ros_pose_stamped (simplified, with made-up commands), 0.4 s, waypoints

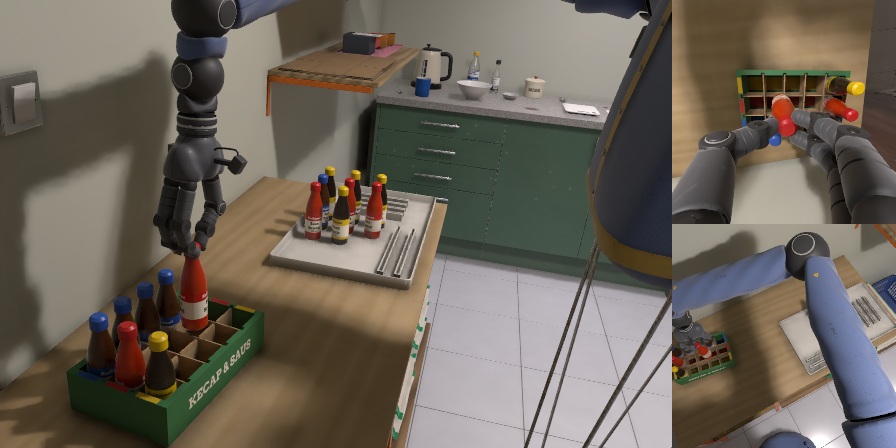R 756 106 242, 1 8 -100, 12 99 8, 13, tips 0 -17 176, 15 19 177, -15 19 177. Base. Camera 288 879 663, 26 -88 -39, -95 -31 7
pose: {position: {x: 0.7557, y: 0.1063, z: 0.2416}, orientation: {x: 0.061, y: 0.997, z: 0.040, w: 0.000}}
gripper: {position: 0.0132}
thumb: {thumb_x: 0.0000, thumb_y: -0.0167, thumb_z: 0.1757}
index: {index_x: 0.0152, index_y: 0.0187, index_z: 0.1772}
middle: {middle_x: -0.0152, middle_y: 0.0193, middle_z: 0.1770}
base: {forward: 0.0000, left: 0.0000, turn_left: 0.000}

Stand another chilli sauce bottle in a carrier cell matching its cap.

pose: {position: {x: 0.7770, y: 0.1961, z: 0.2433}, orientation: {x: 0.039, y: 0.998, z: 0.043, w: 0.005}}
gripper: {position: 0.0000}
thumb: {thumb_x: 0.0000, thumb_y: 0.0099, thumb_z: 0.1622}
index: {index_x: 0.0152, index_y: -0.0028, index_z: 0.1685}
middle: {middle_x: -0.0152, middle_y: -0.0004, middle_z: 0.1693}
